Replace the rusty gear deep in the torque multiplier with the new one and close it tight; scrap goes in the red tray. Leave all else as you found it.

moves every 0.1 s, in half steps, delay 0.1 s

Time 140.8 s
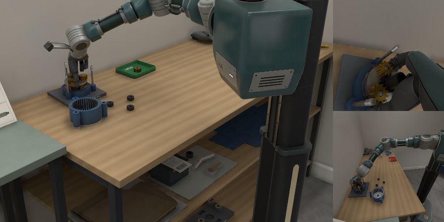C527 R408666640500600500471500596076t515503624i524594625m506593625r490540564l479539557e492584625

Rr500500497
Rr500500497l500500498
Rr500500497l500500498
hold
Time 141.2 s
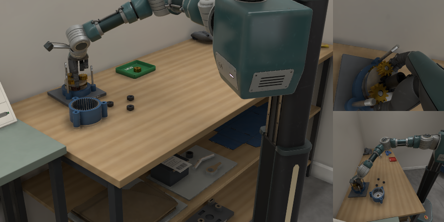C527 R408666640500600500471500596075t515503625i525594625m506593625r490540560l479540555e492584625

Ri497468497r500501497l500501498
hold
hold
Rt505556485r500501499l500501499
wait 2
R504496499r499501499
R504492499
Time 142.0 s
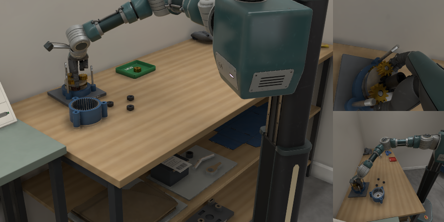C527 R408666640500600500471500596075t515503625i525593625m506593625r490542557l478541551e492584625

R502486500
R502482498
R504482499
hold
